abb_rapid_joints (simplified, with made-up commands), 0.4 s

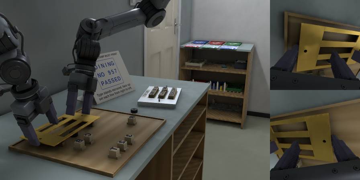R joints 38 25 -77 93 -58 -33 -45, 346 10 47, 0 35 -94, -1 -94 -35, 76. L joints 71 47 -122 105 -30 -11 -42, 346 172 48, 0 -35 -93, 0 -93 35, 77. Torso joints 579. Base. Camera -206 748 382, 41 -87 -28, -91 -42 -1
T_ROB_R: MoveAbsJ [38.2,24.8,-76.6,93.2,-57.6,-33.0,-45.4], v10, fine, tool0;
T_ROB_R: g_MoveTo 76.1;
T_ROB_L: MoveAbsJ [70.5,47.0,-122.5,105.0,-29.9,-10.5,-42.5], v10, fine, tool0;
T_ROB_L: g_MoveTo 76.5;
Set_torso [578.7];
Set_base [0.0,0.0,0.0];

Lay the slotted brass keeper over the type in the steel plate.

T_ROB_R: MoveAbsJ [40.0,26.6,-75.3,99.1,-62.9,-31.3,-42.8], v100, fine, tool0;
T_ROB_R: g_MoveTo 74.0;
T_ROB_L: MoveAbsJ [72.1,49.9,-121.4,113.5,-31.1,-15.5,-36.4], v150, fine, tool0;
T_ROB_L: g_MoveTo 74.4;
Set_torso [579.7];
Set_base [0.0,-0.1,0.0];
